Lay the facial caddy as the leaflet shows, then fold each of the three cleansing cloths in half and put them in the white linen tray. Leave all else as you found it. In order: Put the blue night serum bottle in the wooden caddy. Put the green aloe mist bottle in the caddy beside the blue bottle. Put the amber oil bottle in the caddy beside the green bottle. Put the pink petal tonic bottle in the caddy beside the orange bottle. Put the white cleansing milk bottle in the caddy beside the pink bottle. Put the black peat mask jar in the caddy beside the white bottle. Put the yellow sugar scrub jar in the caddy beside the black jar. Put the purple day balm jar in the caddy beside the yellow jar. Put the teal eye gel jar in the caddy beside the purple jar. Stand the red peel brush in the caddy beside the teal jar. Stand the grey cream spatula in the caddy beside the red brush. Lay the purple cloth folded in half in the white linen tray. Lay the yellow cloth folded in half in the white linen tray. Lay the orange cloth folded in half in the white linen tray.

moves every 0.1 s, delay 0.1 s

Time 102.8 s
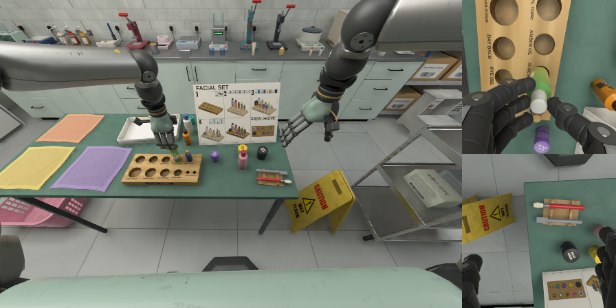C550 R562590341500600499400500499126t500425645i523574647m500574647r477574647e609502285 L437617363500600497498503600016t500517645i523487646m500484647r477487646e400521304

L500502499e503500502
L500502499e503500502
L500503499e503502502
L500504499e502503502
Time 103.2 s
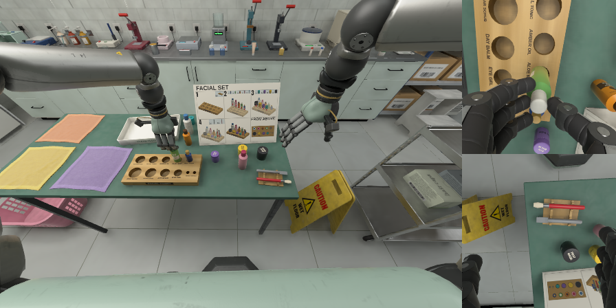C550 R562590341500600499400500499126t500425645i523574647m500574647r477574647e609502285 L437619363500600497498503600016t500517645i523487646m500484647r477487646e400521305

hold
hold
hold
hold
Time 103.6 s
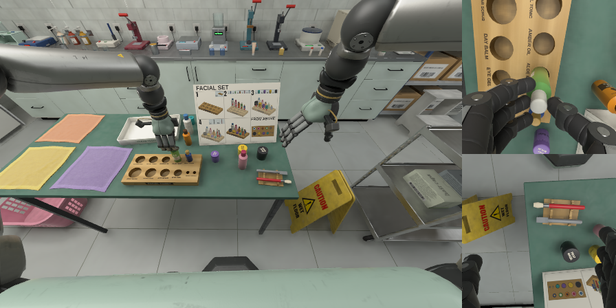C550 R562590341500600499400500499126t500425645i523574647m500574647r477574647e609502285 L437620363500600497498503600016t500517645i523487646m500484647r477487646e400522305

L500499498501500500500
L500499498502500500500
L500502498
L500504498
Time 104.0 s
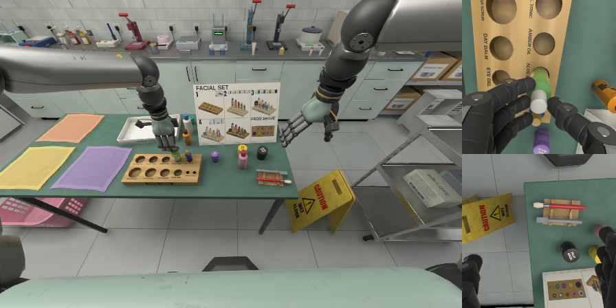C550 R562590341500600499400500499126t500425645i523574647m500574647r477574647e609502285 L437620363500600498498502600016t500517645i523487646m500484647r477487646e399522304

L500506499
L500506499
L500505499
L499503499t500499499m500502499
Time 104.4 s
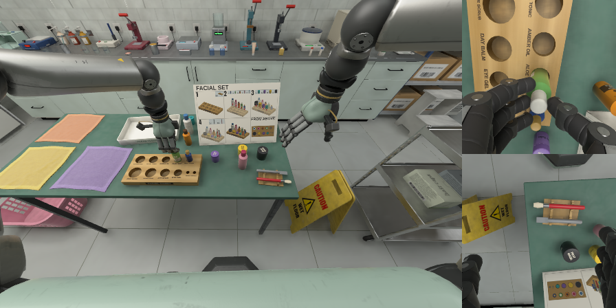C550 R562590341500600499400500499126t500425645i523574647m500574647r477574647e609502285 L437623363500600498498502600016t500517645i523487646m500484647r477487646e399523305

L499501499t500499500m500501500
Lt500501500m500499500
Li500499500r500499500
Lt500502500i500498500m500499500r500498500
Lm500499500
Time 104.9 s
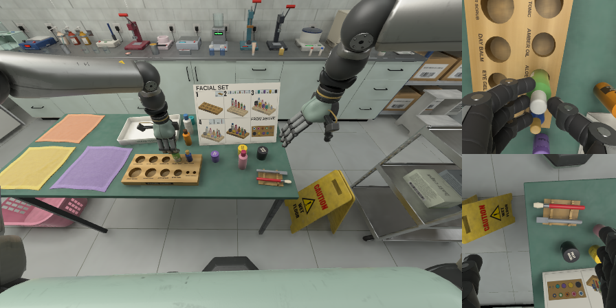C550 R562590341500600499400500499126t500425645i523574647m500574647r477574647e609502285 L437624363500600499498501600018t500518645i523486646m500482647r477486646e399524305

Lt500504500i500496500m500497500r500496500
Lt500506500i500493500m500494500r500493500
Lt500509499i500490500m500492499r500490500
Lt500510499i500488500m500490499r500488500
Li500490500r500490500
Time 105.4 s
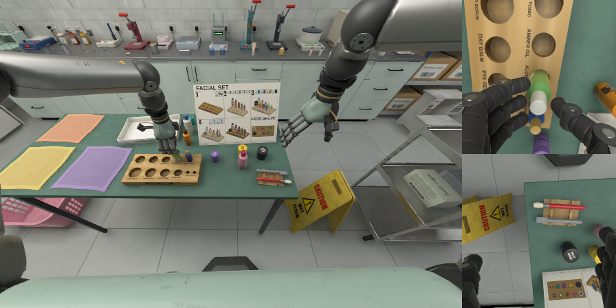C550 R562590341500600499400500499126t500425645i523574647m500574647r477574647e609502285 L437624363500600499498501600029t500524645i523480646m500477647r477480646e399524305

Lt500505500
hold
hold
hold
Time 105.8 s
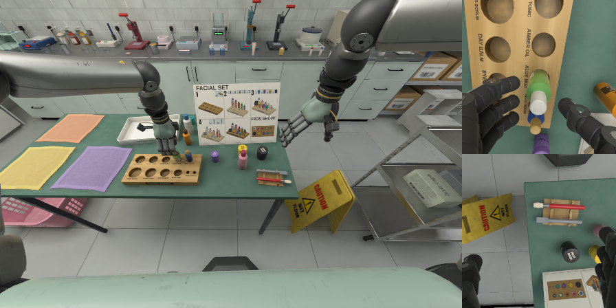C550 R562590341500600499400500499126t500425645i523574647m500574647r477574647e609502285 L437624363500600499498501600044t500531645i523470646m500470647r477470646e399524305

hold
L500492499
L501485500
L502479505
L502479512
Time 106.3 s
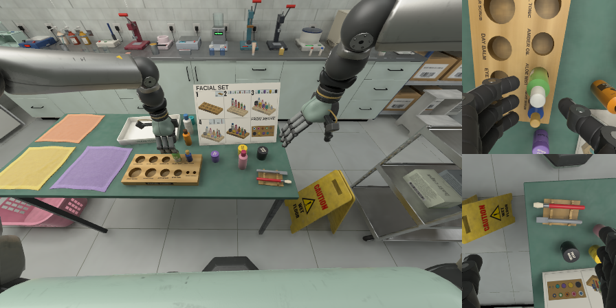C550 R562590341500600499400500499126t500425645i523574647m500574647r477574647e609502285 L437619364500600499498501600044t500531645i523470646m500470647r477470646e400521304

L504483522
L505491531
L506496536501500500500
L506499538
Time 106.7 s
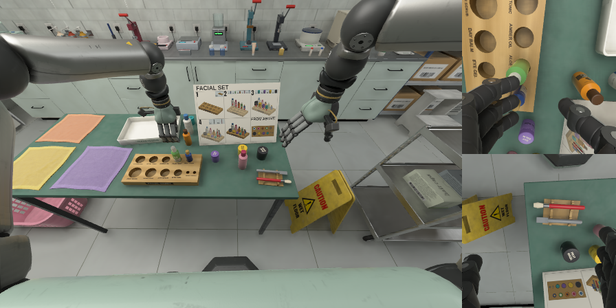C550 R562590341500600499400500499126t500425645i523574647m500574647r477574647e609502285 L440614377500600499498501600044t500531645i523470646m500470647r477470646e412522310

L506500535
L506500532
L504503526
L503506522
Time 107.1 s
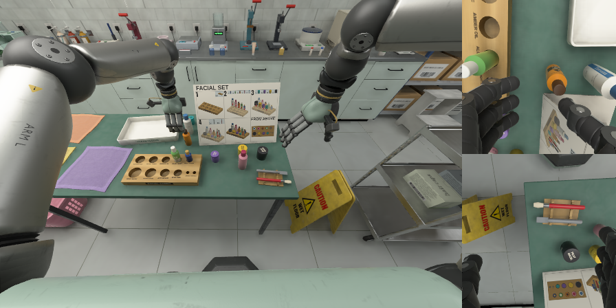C550 R562590341500600499400500499126t500425645i523574647m500574647r477574647e609502285 L442615390500600499499501600044t500531645i523470646m500470647r477470646e426527315

L502508513502500500500
L501509506
L499506500
hold
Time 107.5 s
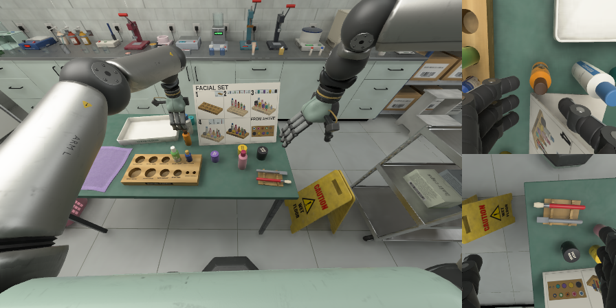C550 R562590341500600499400500499126t500425645i523574647m500574647r477574647e609502285 L443618396500600500499500600044t500531645i523470646m500470647r477470646e437535318

hold
hold
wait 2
L498500497
L498500496
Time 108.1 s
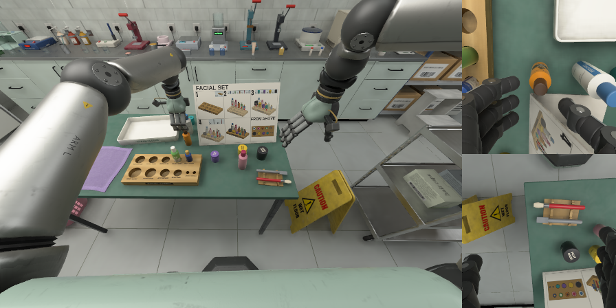C550 R562590341500600499400500499126t500425645i523574647m500574647r477574647e609502285 L443619396500600500499500600044t500531645i523470646m500470647r477470646e437535318

hold
hold
hold
L499504498
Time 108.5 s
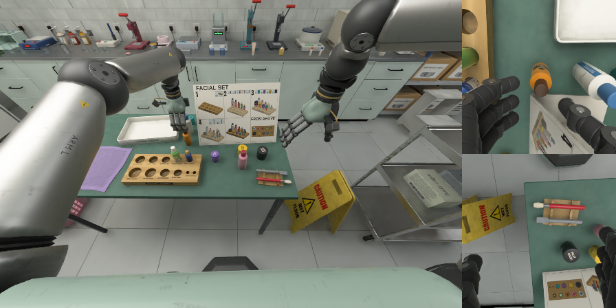C550 R562590341500600499400500499126t500425645i523574647m500574647r477574647e609502285 L443619396500600500499500600044t500531645i523470646m500470647r477470646e437535318

L499509499
L499513499
L500513499
L500514498
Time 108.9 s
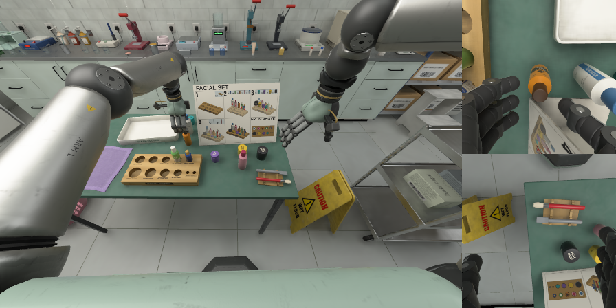C550 R562590341500600499400500499126t500425645i523574647m500574647r477574647e609502285 L443623396500600500499500600044t500531645i523470646m500470647r477470646e437538319

L499512498
L499509497
L500508497
hold
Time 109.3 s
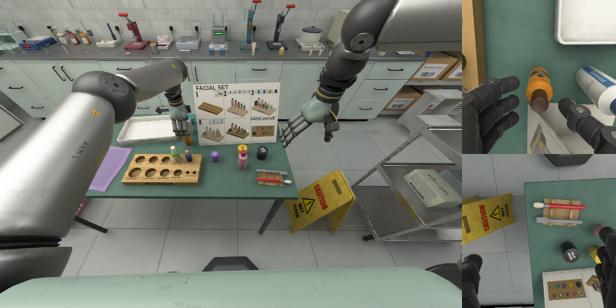C550 R562590341500600499400500499126t500425645i523574647m500574647r477574647e609502285 L443628396500600500499500600044t500531645i523470646m500470647r477470646e437541319

hold
Lt500499500i500501500m500502500r500501500
L499499497t500495500i500505500m500505500r500505500
Lt500492500i500508500m500508500r500508500
Lt500489500i500510500m500510500r500510500
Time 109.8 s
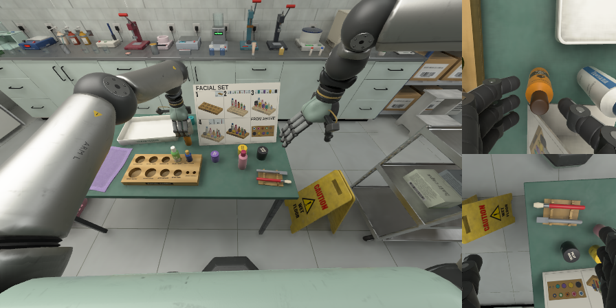C550 R562590341500600499400500499126t500425645i523574647m500574647r477574647e609502285 L443629396500600500499500600041t500530645i523471646m500472647r477471646e437542319

Lt500489500i500511500m500511500r500511500
Lt500497499i500501500m500502500r500501500
Lt500499500i500499500m500501500r500499500
Lt500498500i500502500m500502500r500502500
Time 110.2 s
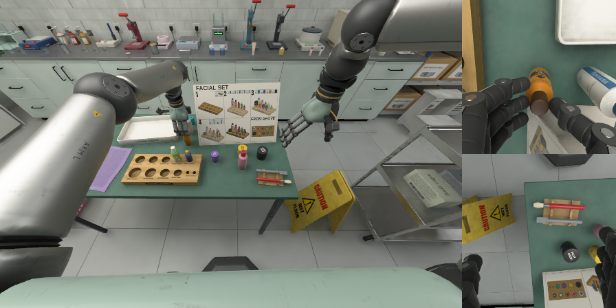C550 R562590341500600499400500499126t500425645i523574647m500574647r477574647e609502285 L443629396500600500499500600020t500520645i523482646m500482647r477482646e437542319

Lt500499500i500501500m500502500r500501500
Lt500494498i500504499m500504499r500504499
Lt500498500i500502500m500502500r500502500
Lt500499500i500500501m500501500r500500501
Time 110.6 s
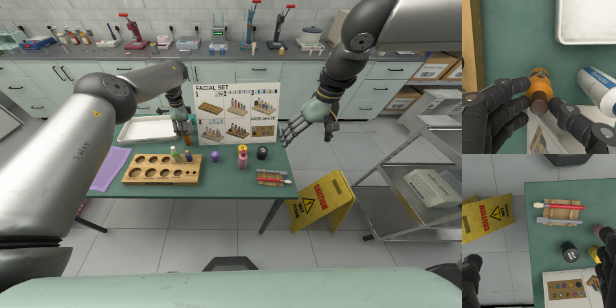C550 R562590341500600499400500499126t500425645i523574647m500574647r477574647e609502285 L443629396500600500499500600019t500519644i523482646m500483647r477482646e437542319

Lt500496499i500501500m500504499r500501500
Lt500491497i500504499m500506498r500504499
Lt500489496i500505498m500507498r500505498
Lt500489496i500505498m500509497r500505498
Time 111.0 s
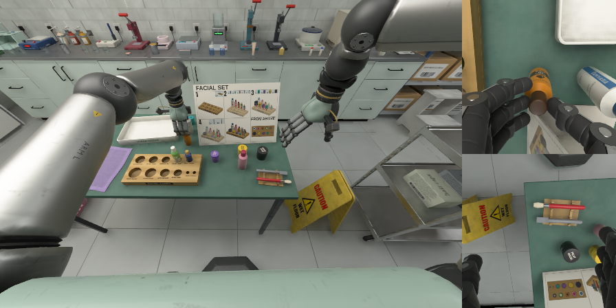C550 R562590341500600499400500499126t500425645i523574647m500574647r477574647e609502285 L443629396500600500499500600016t500516644i523485646m500483647r477485646e437542319

Li500504499m500510497r500504499
Lt500492497m500511497
hold
L499498497t500494498i500500501m500509497r500500501
L499491497t500496499i500499501m500509498r500499501
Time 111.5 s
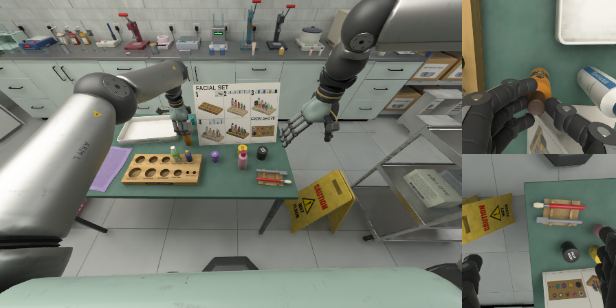C550 R562590341500600499400500499126t500425645i523574647m500574647r477574647e609502285 L443629396500600500499500600016t500515644i523489645m500482647r477489645e437542319

L499482498t500497499i500498501m500508498r500498501
L497474496t500498499
L494470492t500499500i500498500m500507498r500498500
L485474485499499500500t500499500i500497500m500506498r500497500
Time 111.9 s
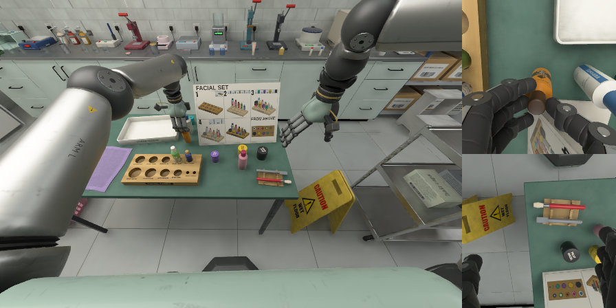C550 R562590341500600499400500499126t500425645i523574647m500574647r477574647e609502284 L442621396500600500499500600016t500516644i523488646m500482647r477488646e435535318

L476483479t500499500
L470491475499500500500m500506498
L469497473t500496499i500500501m500507498r500500501
L473499470498500499500t500495498i500502500r500502500
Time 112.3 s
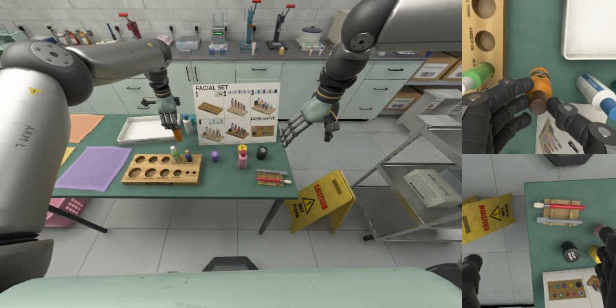C550 R562590341500600499400500499126t500425645i523574647m500574647r477574647e609502285 L433614389499600500498500600017t500517645i523485646m500483647r477485646e422527315

L478499467t500494498e464489483
L485500464
L491501462t500496499
L496503466t500497499i500499500m500506498r500499500
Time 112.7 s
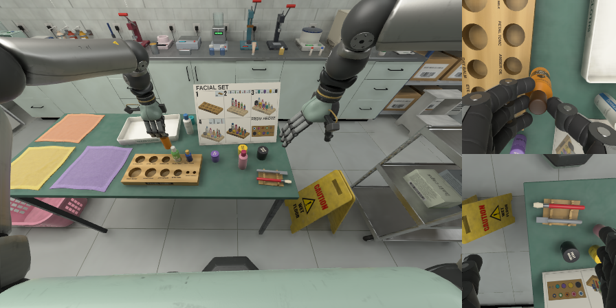C550 R562590341500600499400500499126t500425645i523574647m500574647r477574647e609502285 L424614375500600498498502600016t500517645i523487646m500483647r477487646e403521306

L498506471t500498499
L499510480t500499500m500505499
L500511489i500499501r500499501
L500507496499500500500t500498499m500506498
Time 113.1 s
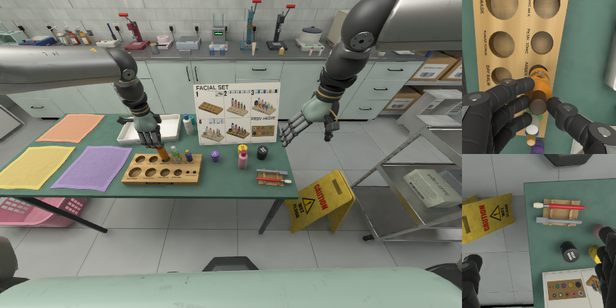C550 R562590341500600499400500499126t500425645i523574647m500574647r477574647e609502285 L422617364500600498498502600017t500517645i523486646m500483647r477486646e392522300

Lm500505498
Lt500498499
Lm500504499
hold
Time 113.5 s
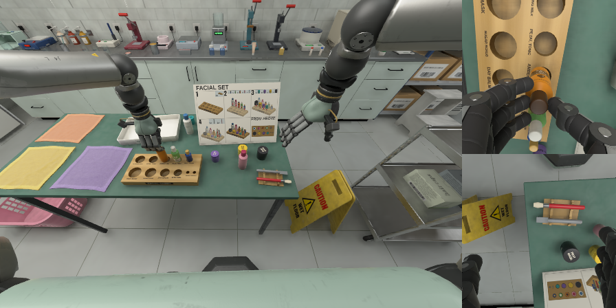C550 R562590341500600499400500499126t500425645i523574647m500574647r477574647e609502285 L422619363500600497498503600017t500518645i523485647m500483647r477485647e392522300

hold
L501498499
L501498500i500499500r500499500
hold
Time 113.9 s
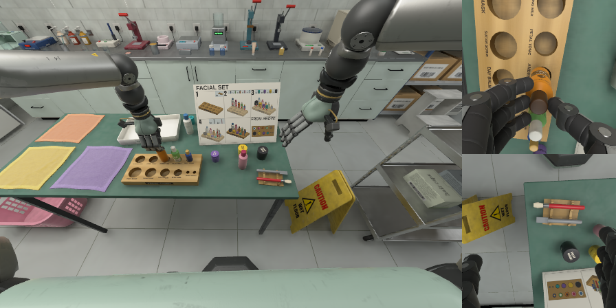C550 R562590341500600499400500499126t500425645i523574647m500574647r477574647e609502285 L422619363500600497498503600017t500518645i523485647m500483648r477485647e392522300

Lt500498500m500503499
Lm500504499
Lt500497499i500501499m500504498r500501499
L501499499
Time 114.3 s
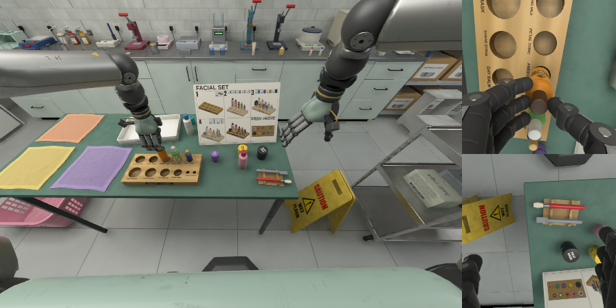C550 R562590341500600499400500499126t500425645i523574647m500574647r477574647e609502285 L422619363500600497498503600018t500518645i523484647m500483648r477484647e392522300

L501500499501500499500t500498499
L500501499t500497499
L500502499t500495498i500501500m500506498r500501500
L500502499t500494498
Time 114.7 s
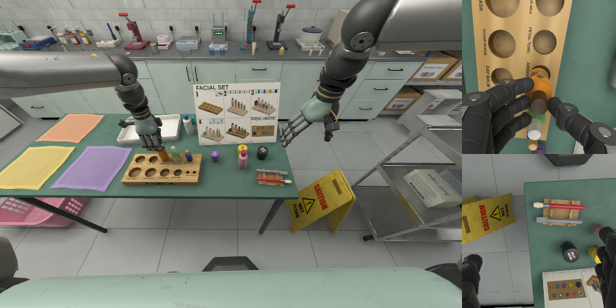C550 R562590341500600499400500499126t500425645i523574647m500574647r477574647e609502285 L423620363501600498498502600017t500518645i523485646m500483647r477485646e392523300

L500502499501500500500
L500503499
L500503499
L500502499t500496499
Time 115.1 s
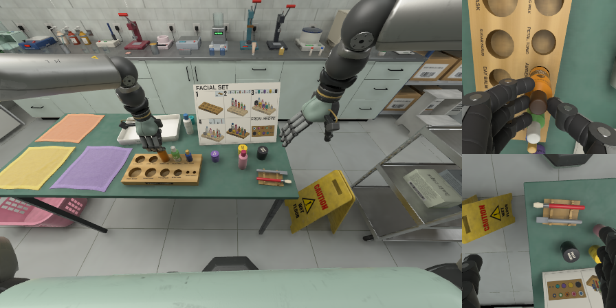C550 R562590341500600499400500499126t500425645i523574647m500574647r477574647e609502285 L423621363501600499498501600016t500517645i523486646m500483647r477486646e391524300

hold
Lt500497499m500505498
hold
Li500499500r500499500
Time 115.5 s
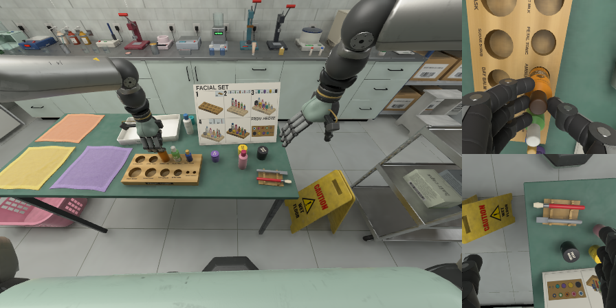C550 R562590341500600499400500499126t500425645i523574647m500574647r477574647e609502285 L423622363501600499498501600017t500517645i523486646m500483647r477486646e391524300

Lt500498499
hold
L500501499t500496499m500506498
L500503499t500494498i500501500m500507498r500501500
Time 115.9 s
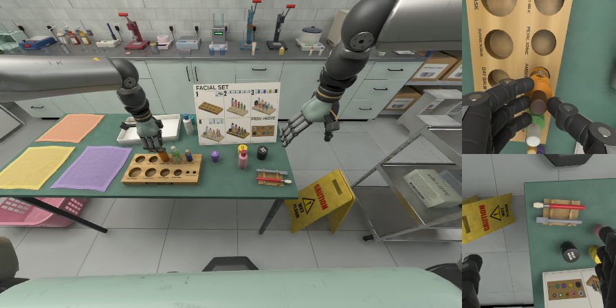C550 R562590341500600499400500499126t500425645i523574647m500574647r477574647e609502285 L423622363501600499498501600017t500518645i523486646m500483647r477486646e391524300

L500505499t500493498i500502500r500502500
L500506499t500494498
L500506499t500495499i500501500r500501500
L500504499t500497499i500499500m500506498r500499500
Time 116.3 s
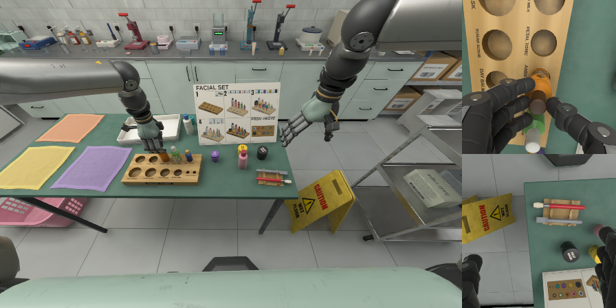C550 R562590341500600499400500499126t500425645i523574647m500574647r477574647e609502285 L422624363501600499498501600016t500516645i523487646m500483647r477487646e391525301

L500503498t500498499i500499500m500503499r500499500
Lt500499500i500499500m500501500r500499500
Lt500501500m500499500
L500500499
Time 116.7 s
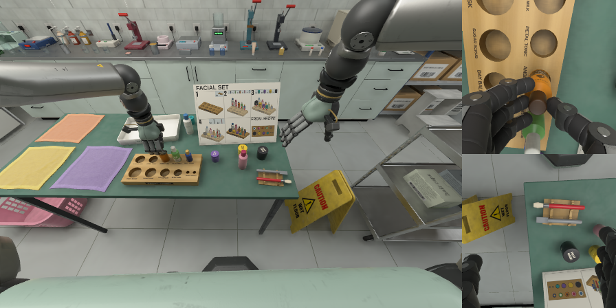C550 R562590341500600499400500499126t500425645i523574647m500574647r477574647e609502285 L422626363501600499498501600017t500517645i523486646m500482647r477486646e391526301

Lt500501500i500499500m500499500r500499500
Lt500501500i500498500m500499500r500498500
Lt500505500i500495500m500495500r500495500
Lt500509499i500491500m500493499r500491500
Lt500511500i500488501m500491500r500488501
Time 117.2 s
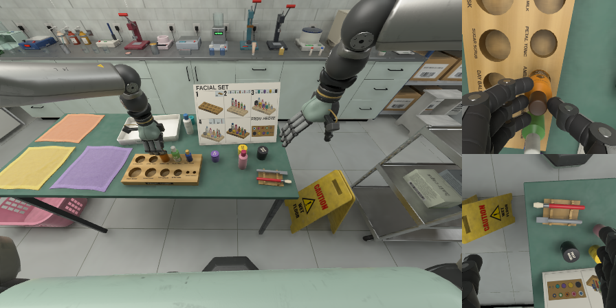C550 R562590341500600499400500499126t500425645i523574647m500574647r477574647e609502285 L422626363501600499498501600022t500519645i523484646m500480647r477484646e391526301

Lt500511500i500488501m500491500r500488501
hold
Li500495500m500497500r500495500
hold
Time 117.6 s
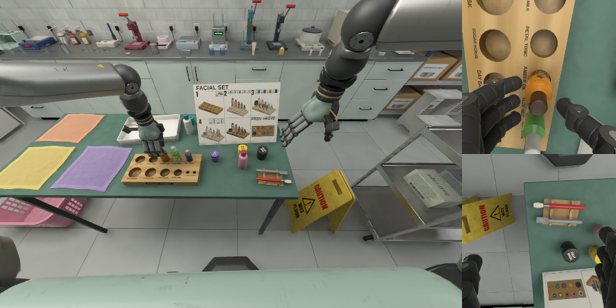C550 R562590341500600499400500499126t500425645i523574647m500574647r477574647e609502285 L422626363501600499498501600043t500530645i523471647m500470647r477471647e391526301

hold
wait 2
L500491499
L500482499
L502474498
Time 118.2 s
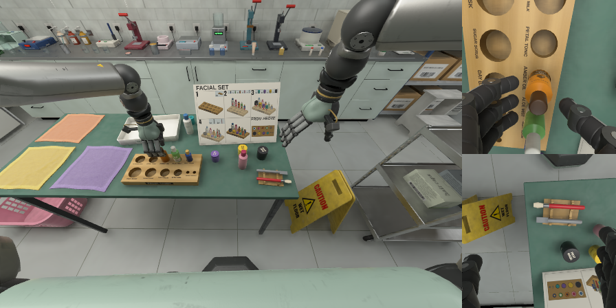C550 R562590341500600499400500499126t500425645i523574647m500574647r477574647e609502285 L422624363501600499498501600045t500532645i523469647m500469647r477469647e391525300

L506471498e507484498
L518474498
L531480497
L540488497
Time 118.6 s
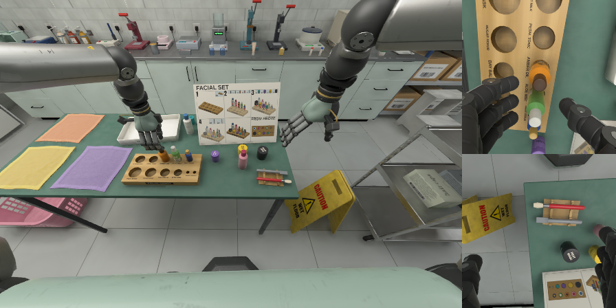C550 R562590341500600499400500499126t500425645i523574647m500574647r477574647e609502285 L426614363501600499498501600045t500532645i523469647m500469647r477469647e393520299

L542496497
L544500496
L543500496
L543499496
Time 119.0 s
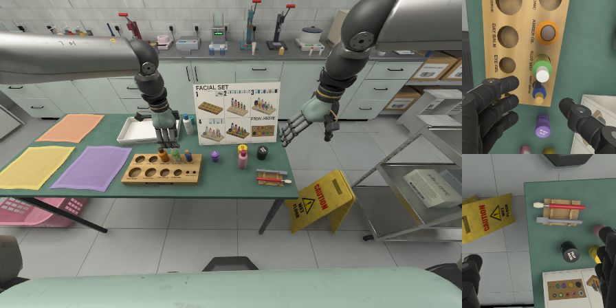C550 R562590341500600499400500499126t500425645i523574647m500574647r477574647e609502285 L444611362501600499498501600045t500532645i523469647m500469647r477469647e401518304

L543499496501500500500e528498512
L543499496
L543498496
L542499496
